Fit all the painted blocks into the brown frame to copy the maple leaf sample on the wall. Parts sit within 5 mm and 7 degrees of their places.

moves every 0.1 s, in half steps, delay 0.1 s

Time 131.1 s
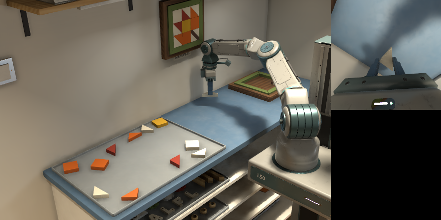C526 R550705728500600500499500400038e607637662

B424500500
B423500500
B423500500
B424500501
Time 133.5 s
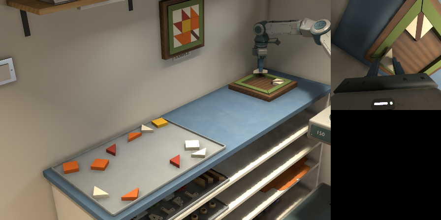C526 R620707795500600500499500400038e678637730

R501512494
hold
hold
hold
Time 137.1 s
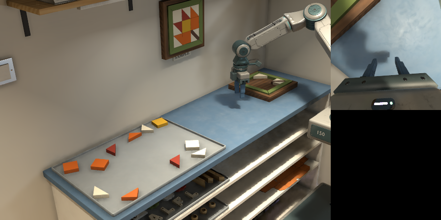C526 R575706704500600501531501405052e658614716

R439500374498482500500
R439502376498482500500
R437502376500482500500
R437500376500482500500
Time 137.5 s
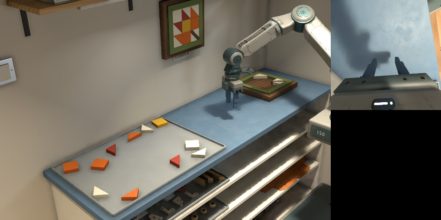C526 R562706678500600500543500410052e641615708

R439500376500482500500
R439502376500482500500
R439502376500484500500
R437502374498484500500
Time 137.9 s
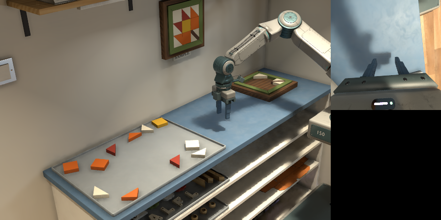C526 R551706656500600500553500415052e623619697

R439502376498484500500
R439502376500484502500
R439502374500486502500
R437502374500488500500
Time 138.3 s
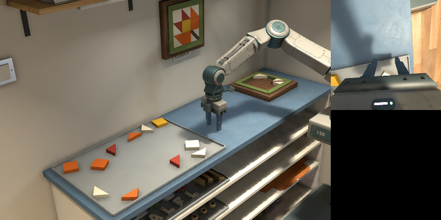C526 R538707630500600500561500421052e607625680

R437502376500488500500
R439502378500488502500
R445500389500490502500
R454502406500494502500
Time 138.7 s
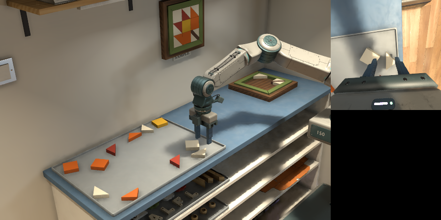C526 R525707603501600500568500427052e596634658

R466502432500496502500
R477500453
R487498478500498500500
hold
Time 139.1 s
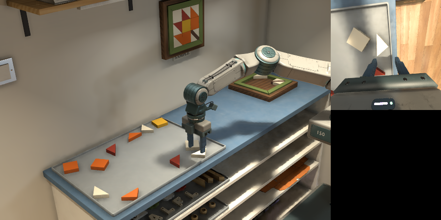C526 R521707594500600500569500428052e592639645

hold
R500500500
hold
B506500500
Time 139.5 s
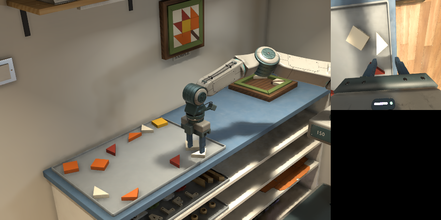C526 R521707594500600500569500428052e592639645

B516500500
B528500500
R500502498500500500500 B539500500
R500500500 B549500500
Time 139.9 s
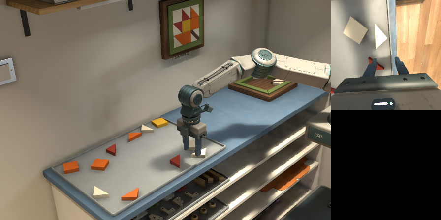C526 R512707586500600500569500428052e585639638

B558500499
B564500499
B569500499
B571500499
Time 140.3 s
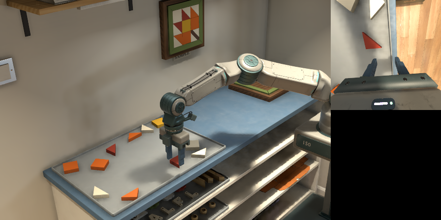C526 R493707568500600500569500428052e567639621

B570500499
B568500499
B563500499
B557500499
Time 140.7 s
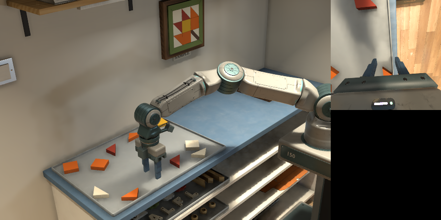C526 R475707552500600500569500428052e547639602

B549500500
B539500500
B528500500
B516500500
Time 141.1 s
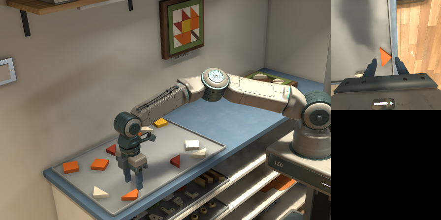C526 R462707539500600500569500428052e535639590

hold
hold
hold
hold
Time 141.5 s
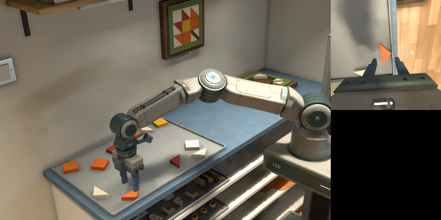C526 R462707539500600500569500428052e534639589

hold
hold
R505512503
R509526505
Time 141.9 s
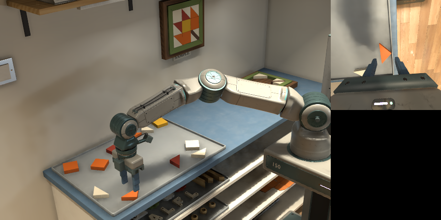C526 R462708539500600500569500428052e534639590

R509540507
R507544503
R502536502500498500500
R500522500
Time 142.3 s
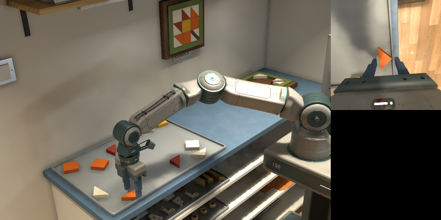C526 R464716540500600500569500428052e533642592

R500510500
hold
hold
hold
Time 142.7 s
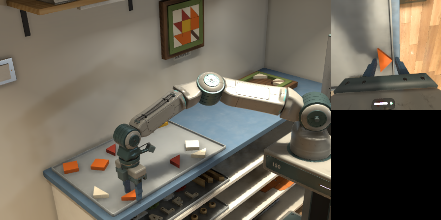C526 R464717540500600500570500428052e533643592

R500498500500500500482
hold
hold
hold
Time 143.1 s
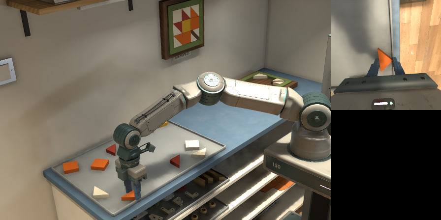C526 R464717540500600500570500428038e533642592

R500492500
R500476500500500500495
R506456511
R517440530500502500500
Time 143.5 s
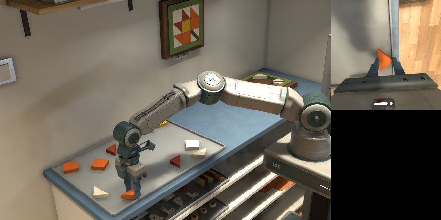C526 R464713541500600500570500428038e534640593

R533444562500504500500
R550464594500508500500
R562484616498510500500
R567494625498510498500
